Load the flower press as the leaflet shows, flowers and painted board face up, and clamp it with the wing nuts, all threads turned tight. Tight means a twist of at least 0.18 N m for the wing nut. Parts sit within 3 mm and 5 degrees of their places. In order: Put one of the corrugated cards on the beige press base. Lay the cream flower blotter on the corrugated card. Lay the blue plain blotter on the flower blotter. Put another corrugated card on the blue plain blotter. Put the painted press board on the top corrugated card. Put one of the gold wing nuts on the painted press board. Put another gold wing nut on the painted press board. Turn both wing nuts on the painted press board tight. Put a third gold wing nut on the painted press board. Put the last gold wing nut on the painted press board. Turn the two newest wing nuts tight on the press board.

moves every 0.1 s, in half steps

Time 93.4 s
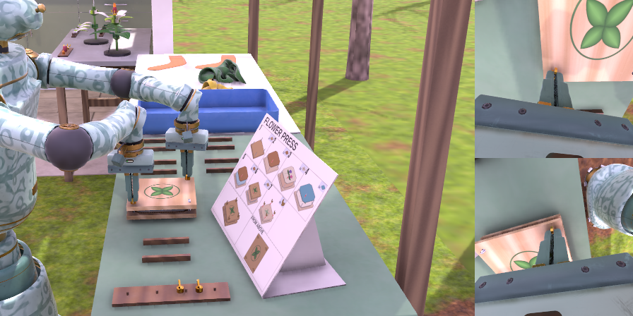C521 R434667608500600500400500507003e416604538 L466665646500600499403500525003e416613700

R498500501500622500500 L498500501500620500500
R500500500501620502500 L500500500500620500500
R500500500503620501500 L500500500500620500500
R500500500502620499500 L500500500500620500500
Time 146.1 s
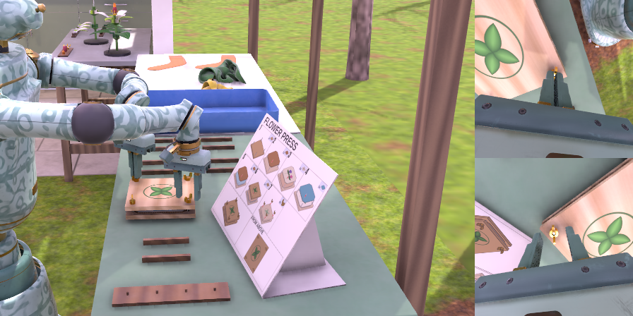C521 R469667611501600500402501522040e425597556 L430665643501600501411500546003e414617714

R500500500499380498500 L497500499500380500500
R498500501497378499500 L497500499500378500500e504466502
R497498499497380499500 L500498500500378500500
R498498501500382500500 L500498500500382500500
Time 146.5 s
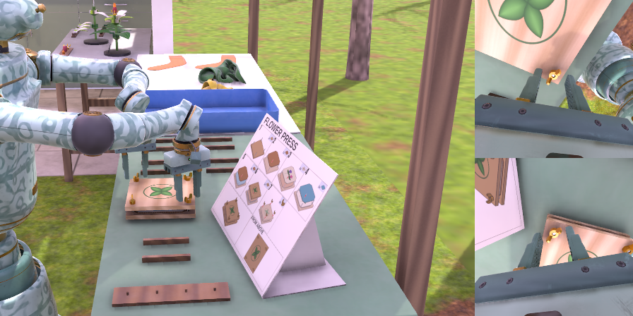C521 R469667611501600500422501437040e424602554 L430665643500600501409500458040e415609714

R500500500500380500500 L500498500500380500500
R499500498499380498500 L500498500500378500500e502464499
R497498499499380498500 L498498501500380500500
R498498501497382499500e499518503 L497498499500382500500
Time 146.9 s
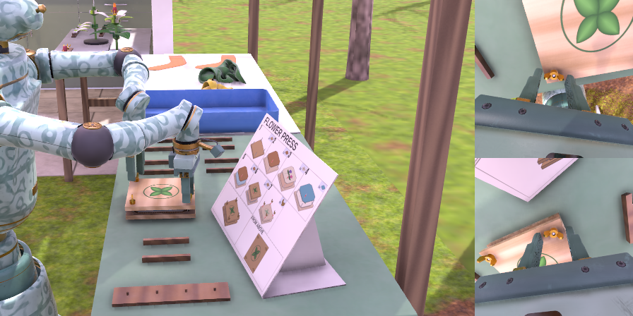C521 R469667611500600501501501400040e424608554 L430665643500600501476500403040e416601714

R500500500497380499500 L500498500499380498500
R500500500500380500500 L500498500499382498500
R498500501500388500500 L498498501500388500500
R498498501499432498500 L498498501500430500500
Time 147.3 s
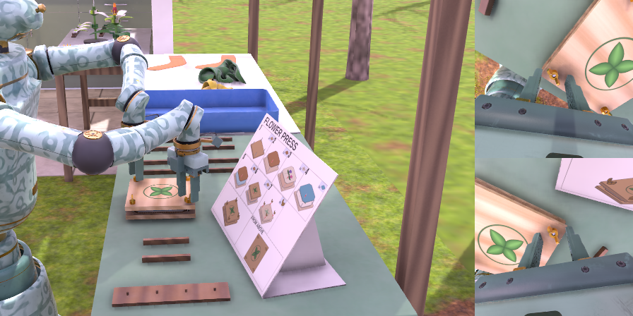C521 R469667611500600500574500433040e424613555 L430665643500600501555500417040e415591712

R498498501500474500500 L499498498500474500500
R500498500500496500500 L499498498
hold
R499500498500502500460 L498498501500502500460
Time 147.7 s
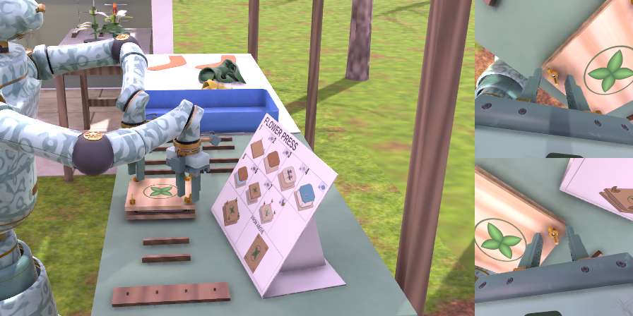C521 R469667611500600500577500437040e424614555 L430665643500600501559500419039e415590711

hold
R498498501500500500500
hold
R500498500500506500500 L500500500500506500500
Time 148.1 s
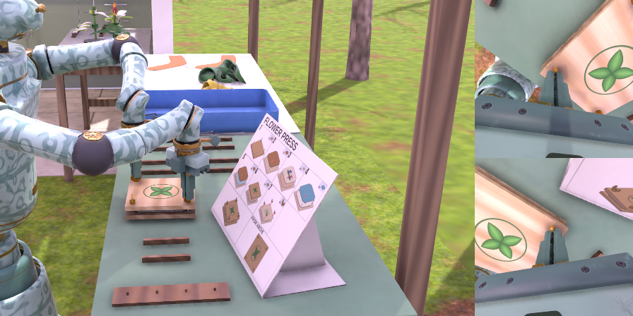C521 R469667611500600500577500436003e424614555 L430665643500600501558500419003e415590712

R500498500500542500500 L498500501500544500500
R500498500500580500500 L498500501500586500500
R500498500500598500500 L497500499500606500500e503542510
R500498500500602500500 L497500499500610500500
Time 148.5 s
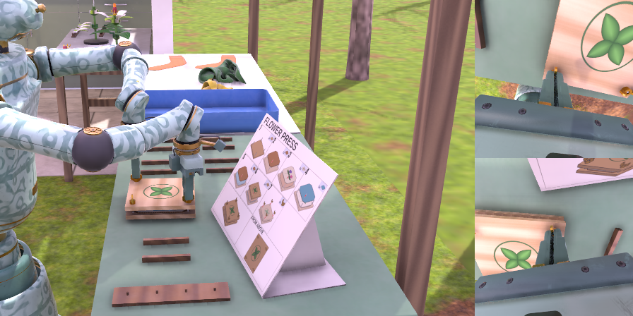C521 R469667611500600500530500405003e424611554 L430665643501600501501501400003e415596713

R500498500502600499500e502472496 L497500499501608502500
R500498500502596499500 L497500499501604502500
R500498500500562500500 L497500499499568503500
R500498500500526500500
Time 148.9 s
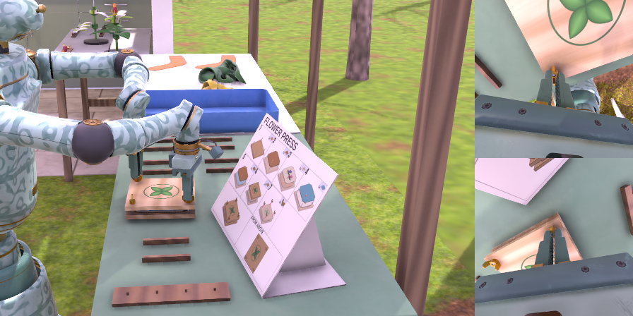C521 R469667611500600500478500402005e424607554 L430665643500600500446500416008e416602714

L496500498500506500500
hold
hold
R498498501500500500500 L496500498500500500500
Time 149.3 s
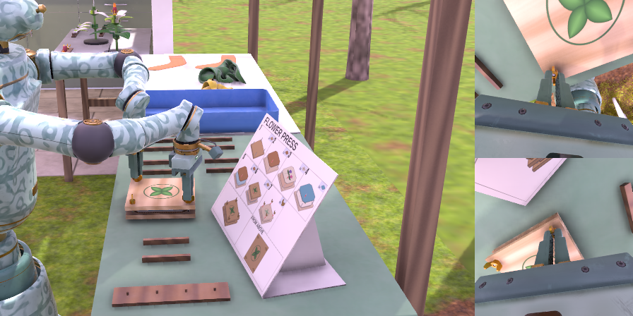C521 R469667611500600500477500403005e424606554 L430665643500600501446501416008e416602714

R498498501500498500525 L496500498500498500522
hold
R501498502502502499500
hold
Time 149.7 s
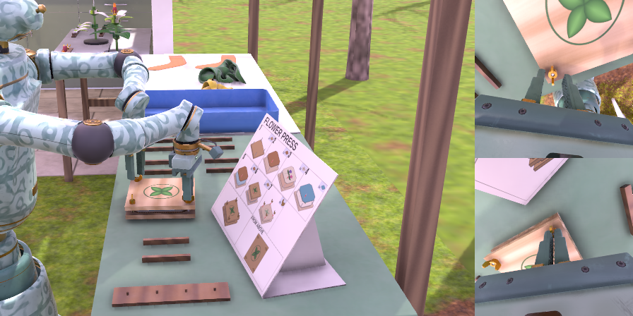C521 R469667611500600501479501402016e424607554 L430665643500600501447501416030e416602714

hold
hold
R497496499 L500496500
R497480499 L497482499
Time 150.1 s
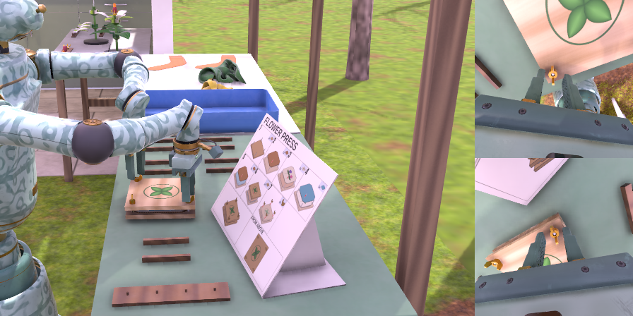C521 R469666611500600501478501402030e424607554 L430664643500600501446501416030e416602714

R501460497 L496462500
R508438491 L487442510
R519422482 L478428518
R526414478 L471420522
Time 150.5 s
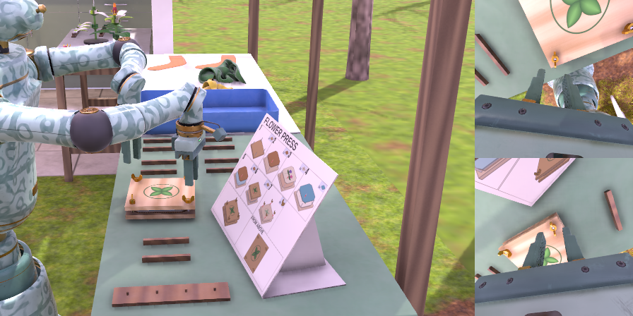C521 R472652609501600501478501403030e424600554 L427652645501600501446501416030e415593717

R526418478 L469422523e485446525
R521434481 L474436520e486462524
R514454488 L482456513499498503500e490474515
R508478493 L492478507e494482506
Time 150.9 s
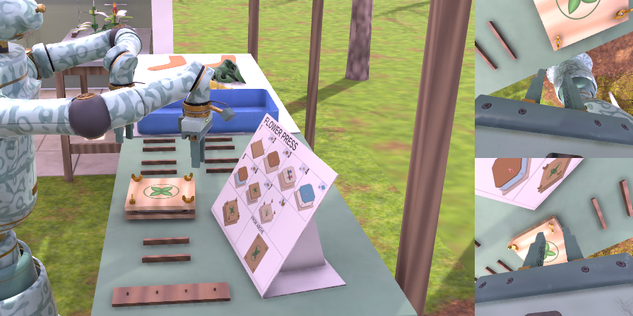C521 R477640605501600501478501403030e424593555 L422640649500600500447500415030e412584721

R503492498 L497492502e498494501
hold
hold
hold
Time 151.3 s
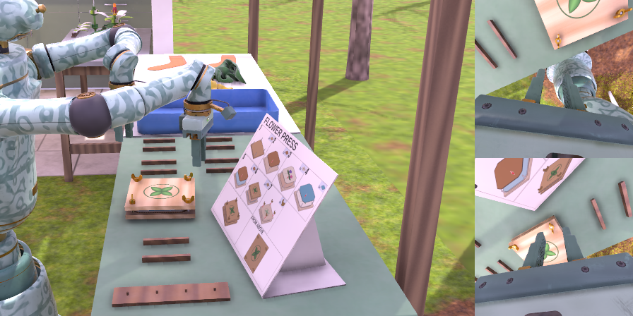C521 R477639605501600501478501403030e424592555 L422639649500600500447500415030e412583721

hold
hold
hold
hold
